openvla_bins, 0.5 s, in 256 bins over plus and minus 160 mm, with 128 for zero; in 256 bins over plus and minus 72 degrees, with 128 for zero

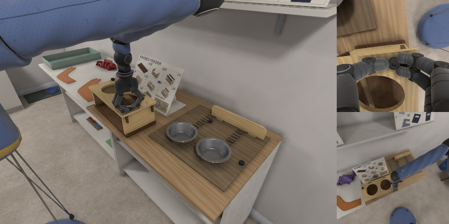R -195 -13 969, 0 83 55, -87 27 -42, 13, tips 0 -19 158, 15 16 160, -15 17 160. Base. Camera 685, 0 -83 -56

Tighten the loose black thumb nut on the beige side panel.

128 130 126 128 201 176 0 128 131 127 128 124 127 128 124 126 128 128 128
